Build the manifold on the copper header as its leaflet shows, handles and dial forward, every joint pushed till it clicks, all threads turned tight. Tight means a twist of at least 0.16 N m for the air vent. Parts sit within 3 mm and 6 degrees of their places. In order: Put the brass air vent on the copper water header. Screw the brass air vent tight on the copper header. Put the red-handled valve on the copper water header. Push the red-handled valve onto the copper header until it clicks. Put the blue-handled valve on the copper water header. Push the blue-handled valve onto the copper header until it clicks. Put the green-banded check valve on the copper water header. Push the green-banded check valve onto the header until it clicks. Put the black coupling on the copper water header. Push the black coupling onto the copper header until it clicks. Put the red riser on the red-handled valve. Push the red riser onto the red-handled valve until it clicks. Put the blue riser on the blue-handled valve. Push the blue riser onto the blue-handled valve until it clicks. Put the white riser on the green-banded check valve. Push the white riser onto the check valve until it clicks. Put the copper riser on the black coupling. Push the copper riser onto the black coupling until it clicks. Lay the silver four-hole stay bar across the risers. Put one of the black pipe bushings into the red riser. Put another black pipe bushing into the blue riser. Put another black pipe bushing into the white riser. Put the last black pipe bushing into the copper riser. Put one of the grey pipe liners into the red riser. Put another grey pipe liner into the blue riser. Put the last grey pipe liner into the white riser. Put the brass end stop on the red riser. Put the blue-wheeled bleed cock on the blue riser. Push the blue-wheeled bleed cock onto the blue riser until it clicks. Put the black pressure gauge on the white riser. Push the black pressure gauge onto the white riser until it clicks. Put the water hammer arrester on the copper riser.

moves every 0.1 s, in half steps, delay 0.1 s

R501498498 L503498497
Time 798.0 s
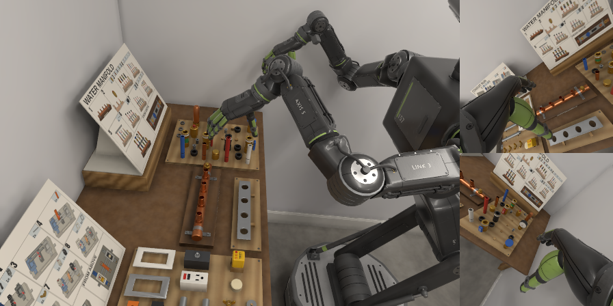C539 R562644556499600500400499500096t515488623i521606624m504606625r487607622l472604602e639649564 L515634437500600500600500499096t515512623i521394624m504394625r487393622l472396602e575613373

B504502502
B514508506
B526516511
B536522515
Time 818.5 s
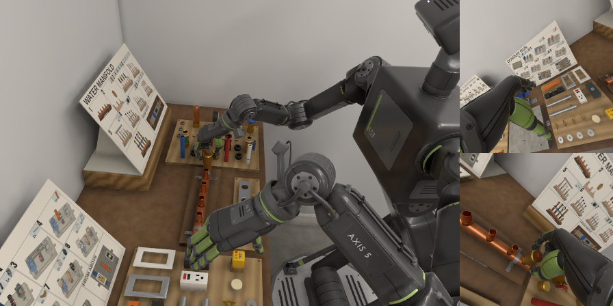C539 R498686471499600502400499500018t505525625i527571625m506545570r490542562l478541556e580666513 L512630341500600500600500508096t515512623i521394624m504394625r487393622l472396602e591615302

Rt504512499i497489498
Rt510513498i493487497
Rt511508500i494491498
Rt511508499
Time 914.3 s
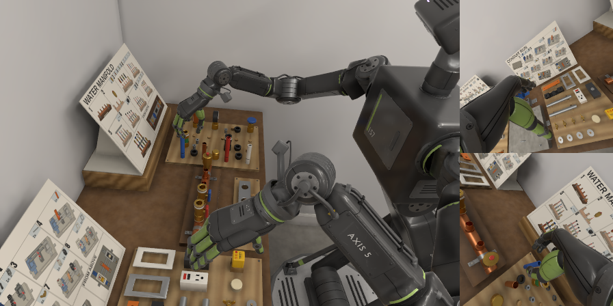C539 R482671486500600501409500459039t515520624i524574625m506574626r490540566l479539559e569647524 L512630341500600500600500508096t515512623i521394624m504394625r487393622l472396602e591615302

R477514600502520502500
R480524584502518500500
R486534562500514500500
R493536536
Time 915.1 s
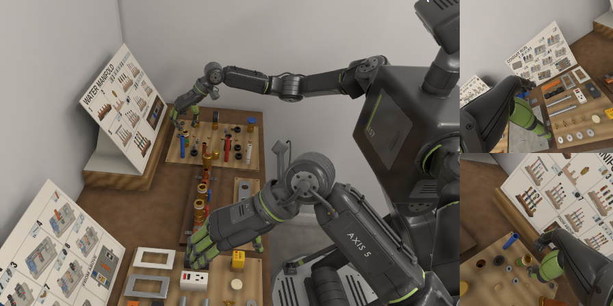C539 R475682512500600501403500475039t515520624i524574625m506574626r490540566l479539559e572647528 L512630341500600500600500508096t515512623i521394624m504394625r487393622l472396602e591615302

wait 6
R502508498
R501520496
R502534498
R502540498500500502500
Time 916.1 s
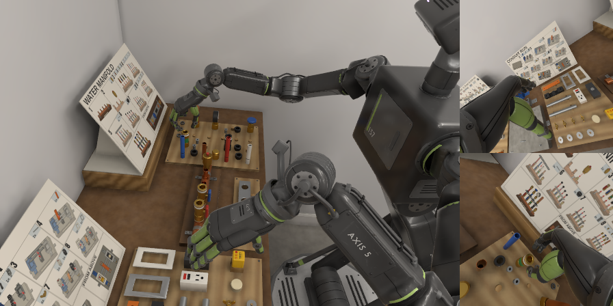C539 R475685512500600501403500475039t515520624i524574625m506574626r490540566l479539559e572648527 L512630341500600500600500508096t515512623i521394624m504394625r487393622l472396602e591615302

R502534498
R502526500
R502512502
R502502500
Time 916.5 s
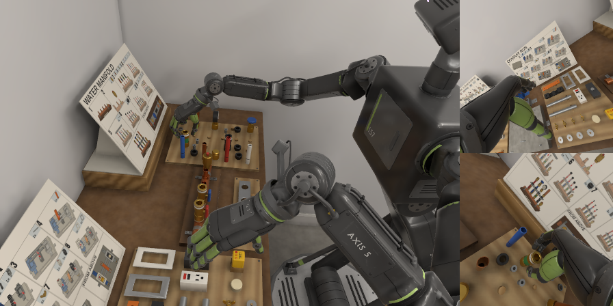C539 R475692512499600502403500476039t515520624i524574625m506574626r490540566l479539559e573650526 L512630341500600500600500508096t515512623i521394624m504394625r487393622l472396602e591615302

hold
Rt500505500i500496500m500495500
hold
Rt500505500i500496500m500494500
Rt500504500i500496500m500494500
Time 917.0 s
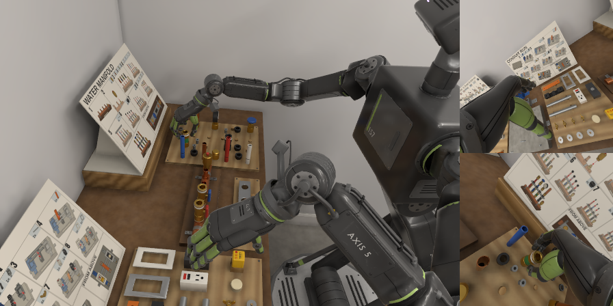C539 R475693512499600502403500475032t515523624i524571625m506570626r490540566l479539559e573650526 L512630341500600500600500508096t515512623i521394624m504394625r487393622l472396602e591615302

Rt500504500i500496500m500494500
Rt500504500i500496500m500494500
Rt500499500i500496500m500499499
Rt500499500i500495500m500500499
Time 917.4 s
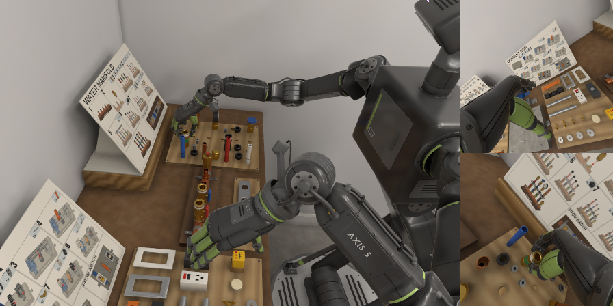C539 R475693512499600502403500475024t515526625i524566625m506565626r490540566l479539559e573650526 L512630341500600500600500508096t515512623i521394624m504394625r487393622l472396602e591615302

Ri500495500
Ri500495500
Rt500508498i500498499m500497499r500500499
Rt501514497i499497498m500494498r500500497l500500497
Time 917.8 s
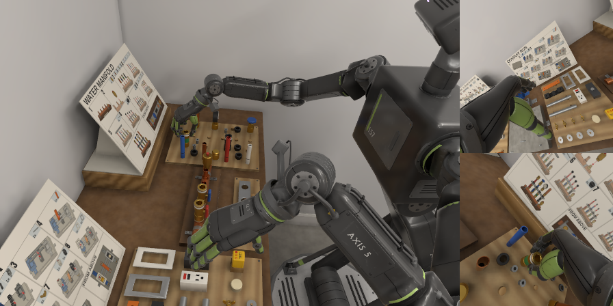C539 R475693512499600502403500475024t515525625i524561626m506565625r490540566l479539559e573650526 L512630341500600500600500508096t515512623i521394624m504394625r487393622l472396602e591615302

Rt502517496i499495498m500493498
Rt501512497m500494498r500500497
Rr500500497l501500498
Rl501501498
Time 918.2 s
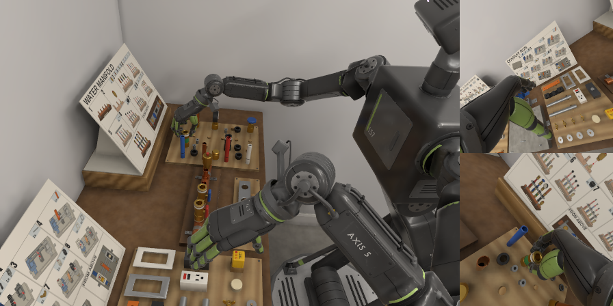C539 R475693512499600502403500475020t515528624i524563625m506564625r491540564l479540557e573650526 L512630341500600500600500508096t515512623i521394624m504394625r487393622l472396602e591615302

Rr500500497l500501498
R502496500
R502488500r499500497l500500498
R502476500
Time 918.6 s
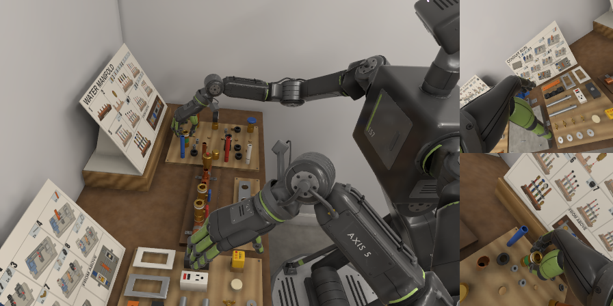C539 R475693512499600502403500475021t515528624i524562625m506564625r491540560l479540554e573650526 L512630341500600500600500508096t515512623i521394624m504394625r487393622l472396602e591615302

R502468502t501511497r500501498l500501498
R502464500
R502450498t502512497i498493498m500493497r500501499l500501499
R505434493t502514496i498492497m499492496r499501499l500501499
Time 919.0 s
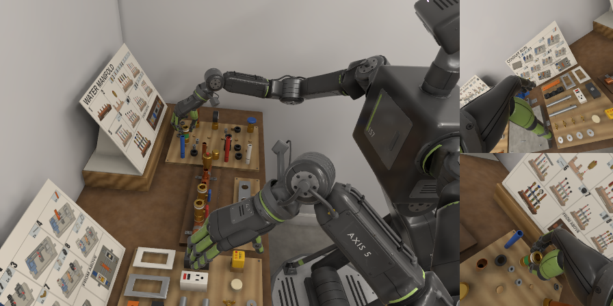C539 R475686511499600502403500475021t515528624i524562625m506564625r490541557l478541552e573649527 L512630341500600500600500508096t515512623i521394624m504394625r487393622l472396602e591615302

R509416482500502500500t502516495m499491496
R513408465m500492497r500501499
R521416441500502500500r500502499
R529438421500504500500t501516496
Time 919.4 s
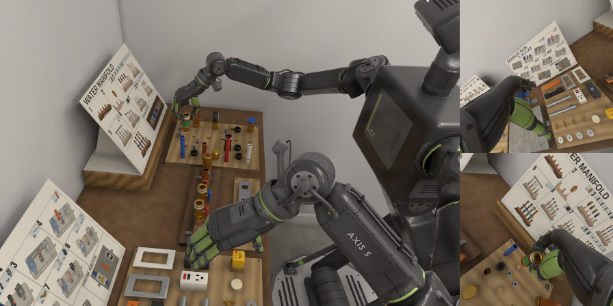C539 R477669506499600502403499477020t516528624i523562625m506564625r490542556l478542551e570644528 L512630341500600500600500508096t515512623i521394624m504394625r487393622l472396602e591615302

R532460404500504500500e484502481
R532480398500504498500
R534496395500504498500
R534502397498506500500
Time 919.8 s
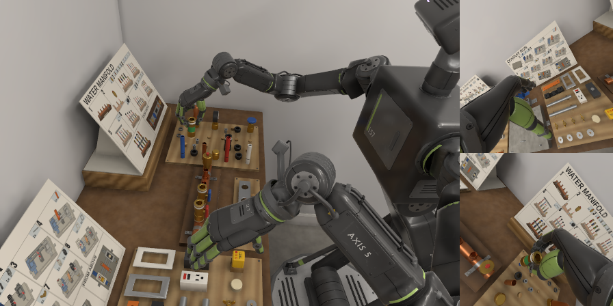C539 R482662487499600502402500479020t516528624i523562625m506564625r490543556l478542551e567645525 L512630341500600500600500508096t515512623i521394624m504394625r487393622l472396602e591615302

R536506395
R536506395500504500500
R536506395500504498500
R535506399500504498500
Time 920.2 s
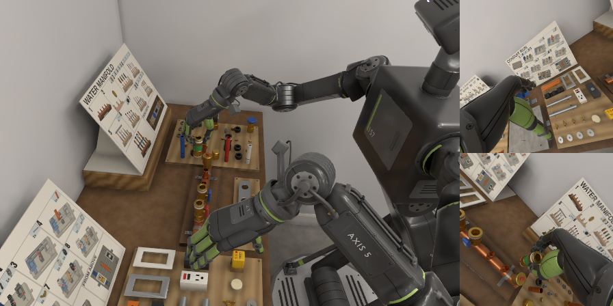C539 R489664464499600501402499483020t515528624i523562625m506564625r490543556l478542551e564650515 L512630341500600500600500508096t515512623i521394624m504394625r487393622l472396602e591615302

R530518414500504500500
R521530434
R513534463498502500500
R506530489
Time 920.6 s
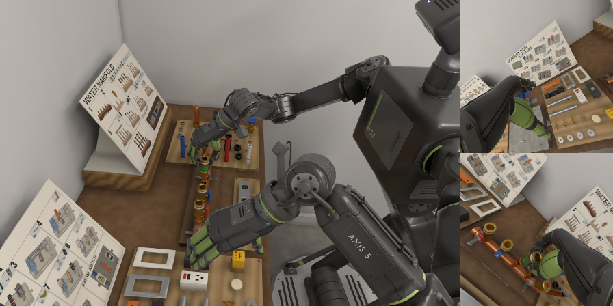C539 R496669444500600501401500485020t516528624i523562625m506564625r490543556l478542551e561654503 L512630341500600500600500508096t515512623i521394624m504394625r487393622l472396602e591615302

R504518501
hold
hold
hold
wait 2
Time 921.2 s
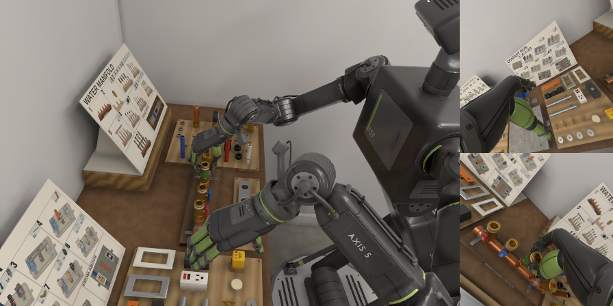C539 R496673443500600501401500486020t515528624i523562625m506564625r490543556l478542551e563656502 L512630341500600500600500508096t515512623i521394624m504394625r487393622l472396602e591615302

hold
hold
hold
R501498504
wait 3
R503500504502500500500
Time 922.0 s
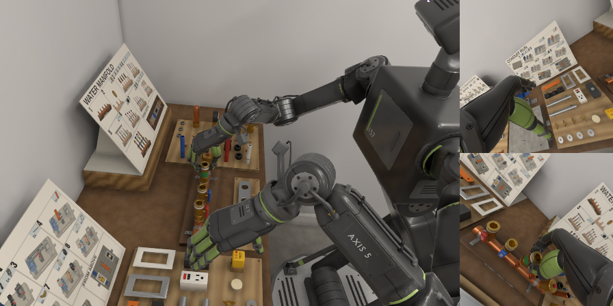C539 R496673443500600501401500486020t515528624i523562625m506564625r490543556l478542551e563656502 L512630341500600500600500508096t515512623i521394624m504394625r487393622l472396602e591615302

R501504504505500497500
R500508502
R500508500
R502508502
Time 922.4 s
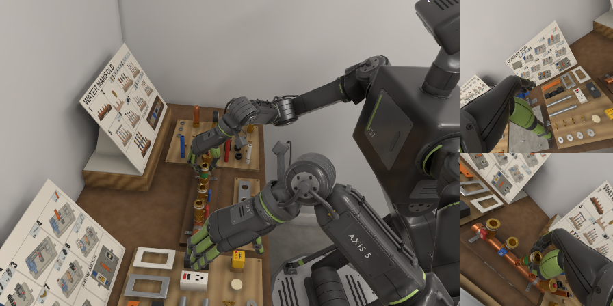C539 R496675444501600503401502486020t515528624i523562625m506564625r490543556l478542551e562656501 L512630341500600500600500508096t515512623i521394624m504394625r487393622l472396602e591615302

R502508502
R502508502
R502508502
hold
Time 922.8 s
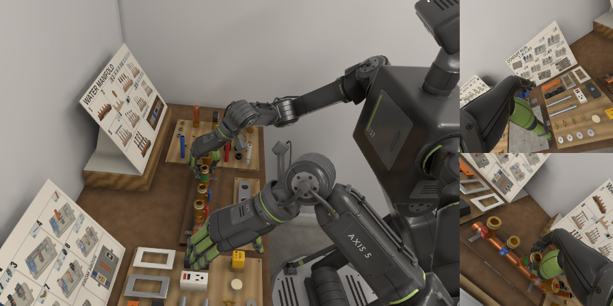C539 R496677443501600503401502486020t515528624i523562625m506564625r490543556l478542551e563657501 L512630341500600500600500508096t515512623i521394624m504394625r487393622l472396602e591615302

hold
hold
R501502504
R501506504t500516496i499492498
R502510502
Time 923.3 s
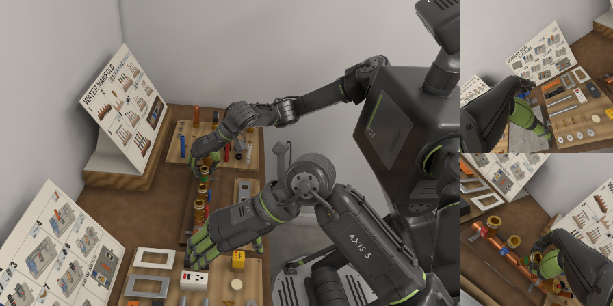C539 R496678444501600503401502486020t515528624i523562625m506564625r490543556l478542551e564657502 L512630341500600500600500508096t515512623i521394624m504394625r487393622l472396602e591615302

R502512502t500512497i499494498m499494498
Rt501504499i500498499m500498499
Rt501499500i500502500m500501500
Rt501497500i500504500m501503500
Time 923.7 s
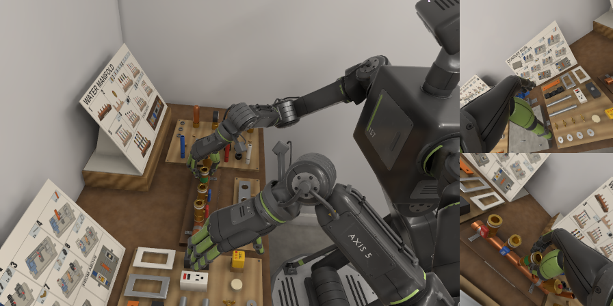C539 R496679443501600503401501486021t515527624i524562625m506564625r490543556l478542551e564658502 L512630341500600500600500508096t515512623i521394624m504394625r487393622l472396602e591615302

Rt501495500i499505500m500505500
Rt500494500i500508500m500508500r500498504l501498503
Rt500496500m500505500r500499503l500499503
Rt500499500r500498506l500499504
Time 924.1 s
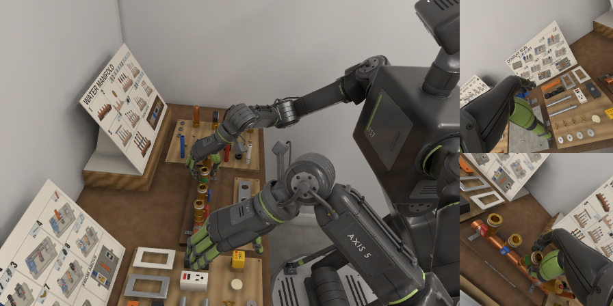C539 R496679444501600503401502486034t515521624i524570625m506571625r490542558l479541553e564658502 L512630341500600500600500508096t515512623i521394624m504394625r487393622l472396602e591615302

R502496502r500500504l500499502
R503482504r500500504l501498504
R503468504498500502500r500500502
R503464505496500503500r500500502l501499503
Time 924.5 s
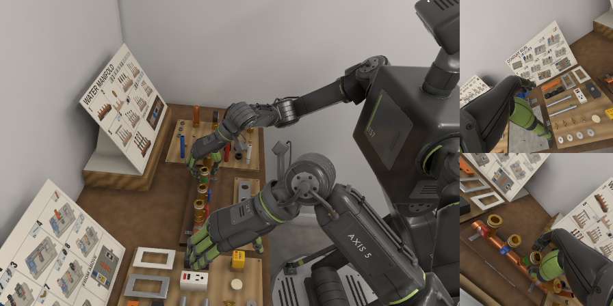C539 R496677444501600503401502486036t515521624i524572625m507572625r490541563l479539557e564658502 L512630341500600500600500508096t515512623i521394624m504394625r487393622l472396602e591615302

R503468505r500500502
R503480504
Rr500499501
hold
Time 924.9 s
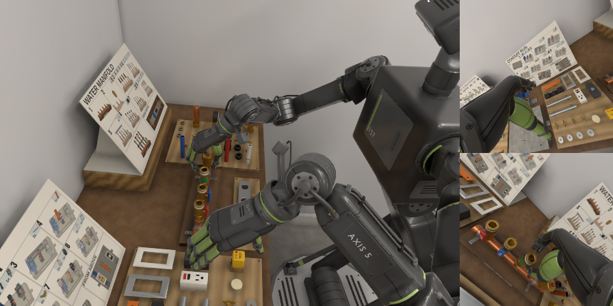C539 R496672444500600502401500486036t515521624i524572625m507572625r490541565l479539559e563656502 L512630341500600500600500508096t515512623i521394624m504394625r487393622l472396602e591615302

Rt500505500i500496500m500496500
hold
Rt500505500i500496500m500496500
Rt500504500i500496500m500496500
Rt500504500i500496500m500496500
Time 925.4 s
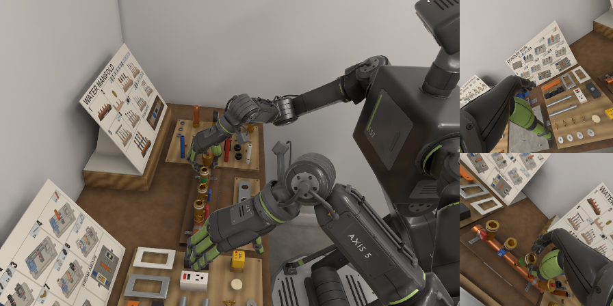C539 R496672444500600502401500486028t515525624i524568625m507569625r490540566l479539559e562656502 L512630341500600500600500508096t515512623i521394624m504394625r487393622l472396602e591615302

Rt500504500i500496500m500496500
Rt499504500i500496500m500496500
Rt499504500i500496500m500496500
Rt500504500i500496500m500496500
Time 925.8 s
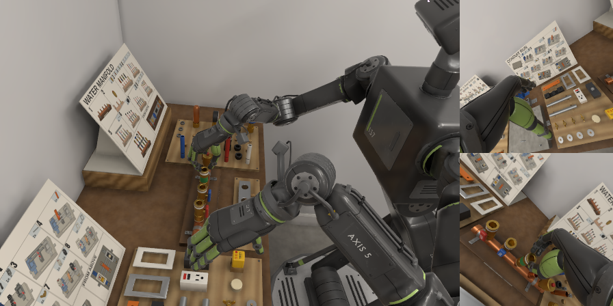C539 R496672444500600502401501486017t515531624i524563625m507563625r490540566l479539559e562656502 L512630341500600500600500508096t515512623i521394624m504394625r487393622l472396602e591615302

Rt500504500i500496500m500496500
Rt500504500i500496500m500495500
Rt500504500i500496500m500495500
Rt500504500i500495500m500495500
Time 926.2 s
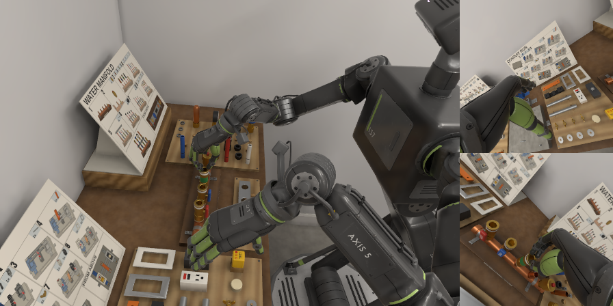C539 R496672444500600502401501486009t515535624i524559625m507559625r490540566l479539559e563656502 L512630341500600500600500508096t515512623i521394624m504394625r487393622l472396602e591615302

Rt500504500i500495500m500495500
R502500502t500505500i500495500m500496500
R503512504t500502500i499499500m500499500e504502507
R505526503t501508497i499496498m499496498r500500499l500501499e510506508
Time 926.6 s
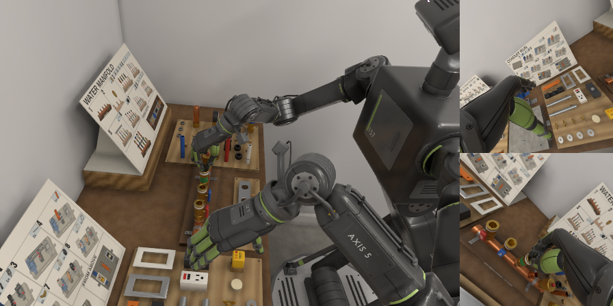C539 R496672444500600502401500486000t515540625i524552626m507552625r490540566l479539559e563656502 L512630341500600500600500508096t515512623i521394624m504394625r487393622l472396602e591615302

R503534504t501510496i499495498m499495497r500500497l500501498
R503542504t501511496i499495498m499494497l500500497
R501546506i498494499r500500497l500500498
R499538506t501511496i498494498m500495498r500500497l501501498
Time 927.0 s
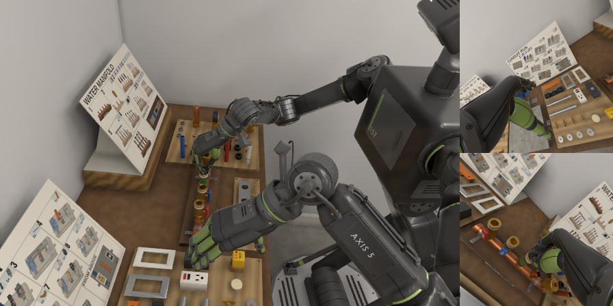C539 R497675444499600501401500486000t516543623i524551625m506550624r490540564l479539558e564657503 L512629341499600500600501508096t515512623i521394624m504394625r487393622l472396602e591615302

R499540506t501513496m500494498r500500497l501501498
R499538506t502514495i498494497m500494497r500500497l500501498
R497524507t502515494l500500498
R497508507t502516494i498493497m499493496r500501498l500500498
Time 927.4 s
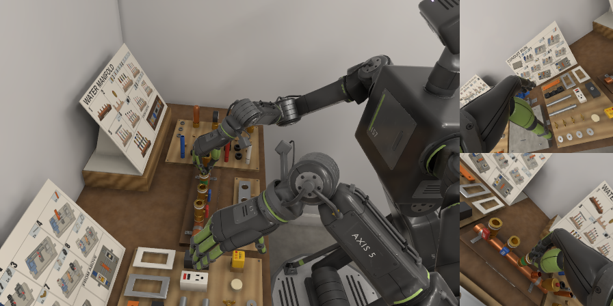C539 R497675443499600501401499485000t515543624i523550625m506549625r490540560l479540554e564657503 L513629341499600500600501508096t515512623i521394624m504394625r487393622l472396602e591615302

R495490507r500501498l500501498
R497476505
R502476502r500501498l500501499
Rl500501499
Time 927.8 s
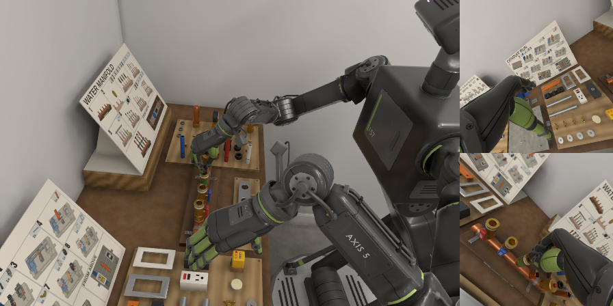C539 R495674444501600502401501486000t515544624i523551625m506549624r490541557l478541552e563656502 L511630341500600500600500508096t515512623i521394624m504394625r487393622l472396602e591615302

Rr499501499
Rr499501499
R500496502
R501486504r500501500
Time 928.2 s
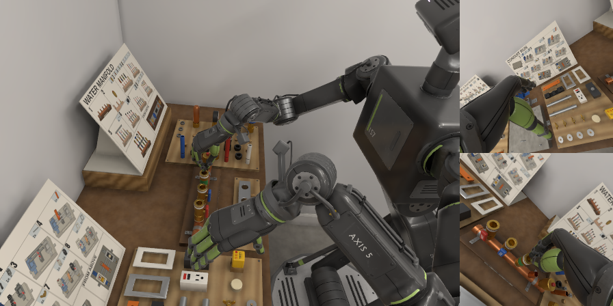C539 R496672444500600502401500486000t515544624i523551625m506549624r490542556l478542551e562655502 L512630341500600500600500508096t515512623i521394624m504394625r487393622l472396602e591615302

R504474509t501511496i499494498m500495498r500501499l500500499
R510468529500502502500t500502498i500501500m500503500r500500501l501499501
R517470552t500487500i502516502m500515501r500498506l501498505
R523490575500504500500t500477501i503522501m500522501l501497506
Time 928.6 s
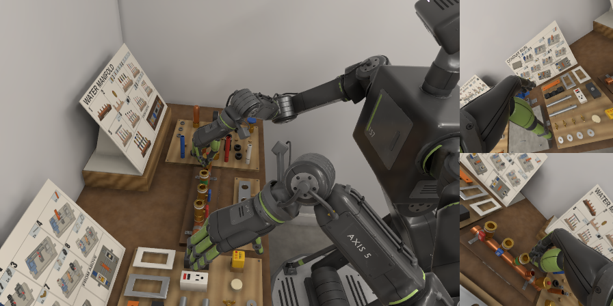C539 R496669445500600502401500486000t515544624i524551625m506550625r490543556l478542551e562654504 L512630341500600500600500508096t515512623i521394624m504394625r487393622l472396602e591615302

R529506592498506500500t500477501i500519500m500520501r500498508l501498506
R530514600498506500500m500511500l500499504
R530514598500506500500t500495500i498503499r500499503l500500502e557494578
R530514598500506498500r500500501l500500501
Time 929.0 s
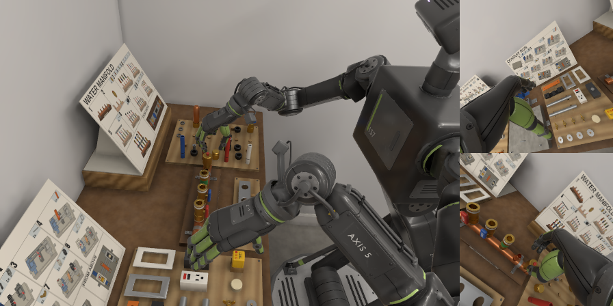C539 R501667462499600501401499490035t515522624i525572626m506572626r490540564l479539558e571655519 L512630341500600500600500508096t515512623i521394624m504394625r487393622l472396602e591615302

R532514598500506498500
R532514598500506500500
R530514598500506500500
R530514598500506500500
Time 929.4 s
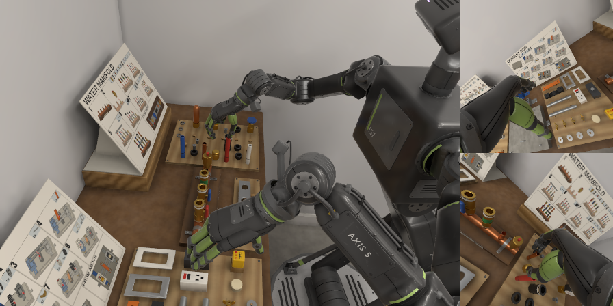C539 R509671486499600501400499495040t515519624i523574626m506574626r490540566l479539559e586651535 L512630341500600500600500508096t515512623i521394624m504394625r487393622l472396602e591615302

R529516594500506500500
R526528576500506500500
R519538553
R510538529502502500500
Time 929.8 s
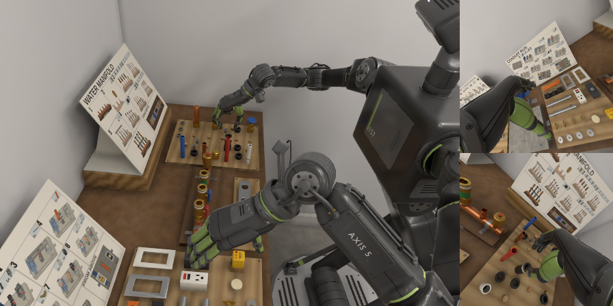C539 R514674504499600501400499498040t515519624i523574626m506574626r490540566l479539559e602644548 L512630341500600500600500508096t515512623i521394624m504394625r487393622l472396602e591615302

R504528509
R502516502
hold
R502498500
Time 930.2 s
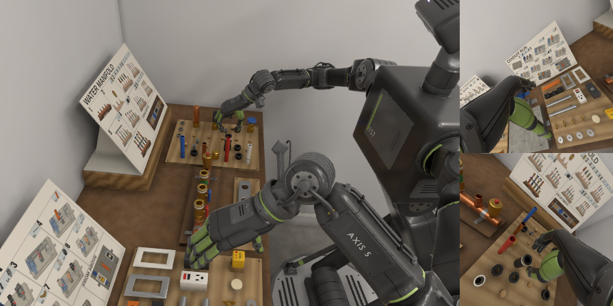C539 R516682510499600501400499500040t515519624i523574626m506574626r490540566l479539559e606643549 L512630341500600500600500508096t515512623i521394624m504394625r487393622l472396602e591615302

hold
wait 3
R502498498
hold
hold
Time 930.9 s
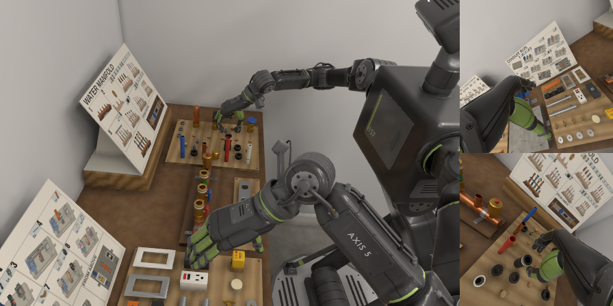C539 R516682510499600502400499500040t515519624i523574626m506574626r490540566l479539559e606644549 L512630341500600500600500508096t515512623i521394624m504394625r487393622l472396602e591615302

hold
R502508498
R504520497
R504534497498500500500
R502540498
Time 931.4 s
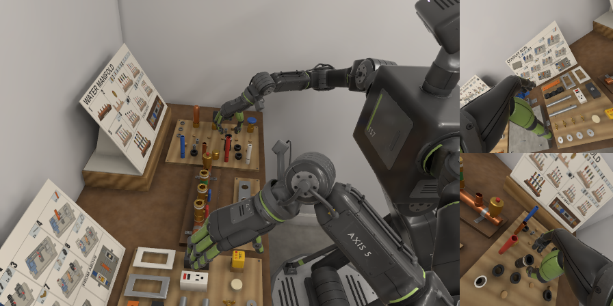C539 R516684509499600502400499500040t515519624i523574626m506574626r490540566l479539559e606645548 L512630341500600500600500508096t515512623i521394624m504394625r487393622l472396602e591615302

R502536500
R502524500
R502512500
hold
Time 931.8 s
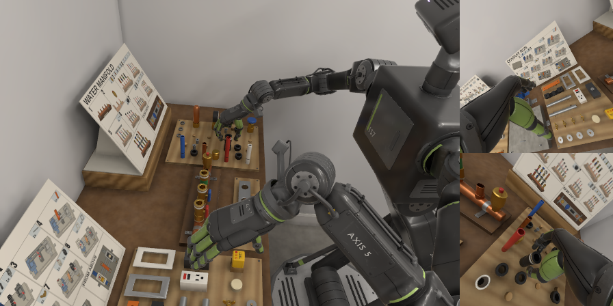C539 R516692509499600501400499500040t515519624i523574626m506574626r490540566l479539559e608648546 L512630341500600500600500508096t515512623i521394624m504394625r487393622l472396602e591615302

R502498500
Rt500506500i500495500m500494500
hold
Rt500505500i500494500m500494500
R502498500t500504500i500494500m500494500
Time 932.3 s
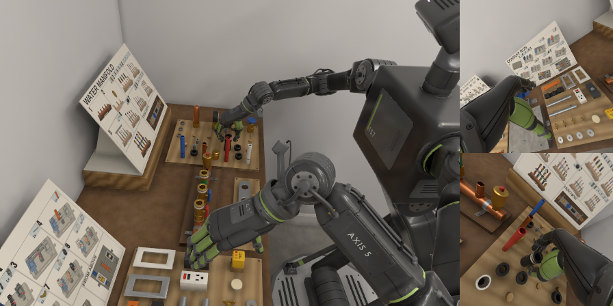C539 R516693509499600501400499500031t515524624i523570626m506570626r490540566l479539559e608648546 L512630341500600500600500508096t515512623i521394624m504394625r487393622l472396602e591615302

Rt500504500i500494500m500494500
Rt500504500i500494500m500494500
Rt499500500i500494500m500500499
Rt500506498i500498499m500497498
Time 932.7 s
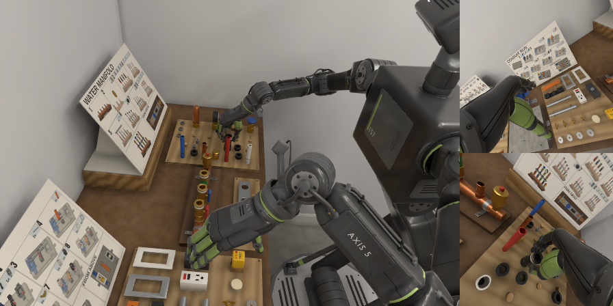C539 R516693509499600501400499500023t515526625i524564626m506564626r490540566l479539559e608648546 L512630341500600500600500508096t515512623i521394624m504394625r487393622l472396602e591615302

Rt501513496i499496498m500494497r500501498l500501498
Rt501515496i499496498m500493498r500500497l501500497
Rt501513497i499495498r500500497l501501497
Rt501512497r500500497l501501498
